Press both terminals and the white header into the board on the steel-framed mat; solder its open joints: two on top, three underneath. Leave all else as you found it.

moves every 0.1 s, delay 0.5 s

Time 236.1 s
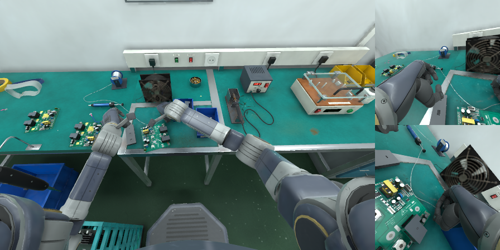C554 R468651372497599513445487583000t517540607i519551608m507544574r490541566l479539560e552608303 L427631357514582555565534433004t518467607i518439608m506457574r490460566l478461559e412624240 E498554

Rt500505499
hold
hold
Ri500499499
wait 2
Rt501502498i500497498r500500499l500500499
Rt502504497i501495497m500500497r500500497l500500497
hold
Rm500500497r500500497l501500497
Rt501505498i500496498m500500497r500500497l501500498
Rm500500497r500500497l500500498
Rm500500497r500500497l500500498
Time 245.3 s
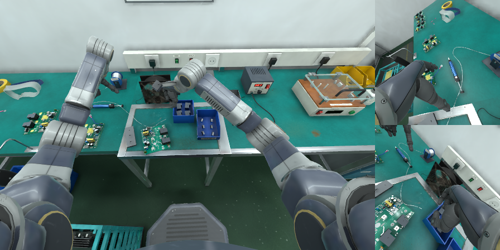C554 R479617366488599493453500588009t517530607i518564608m507544574r490540566l478539559e560597310 L402615380508598516598489517096t515512623i524394624m507394625r490460566l478461559e412588304 E498554

R503500487 B512502500
R504500486 B513502500
R504499485 B514503499
R504499485 B514503499
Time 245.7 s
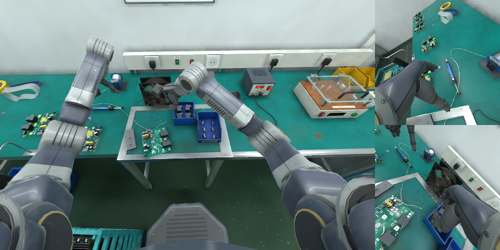C554 R480617362488599493453500588009t517530607i518564608m507544574r490540566l478539559e562599308 L402615380508598516598489517096t515512623i524394624m507394625r490460566l478461559e412589304 E498554

R503500485e506503497 B515503500
R503499483 B516503500
R504499483 B516503500
R504500484 B516503500
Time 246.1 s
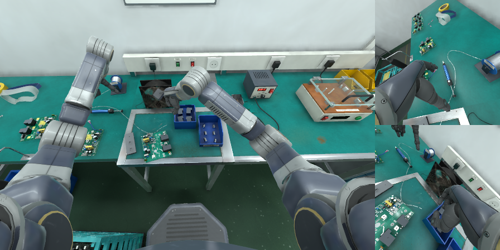C554 R481617357488599493453500588009t517530607i518564608m507544574r490540566l478539559e563601306 L402615380508598516598489517096t515512623i524394624m507394625r490460566l478461559e412589303 E498554

R504499483 B516503500
R505499482 B516503500
R504500482 B516503500
R504500483 B517503500
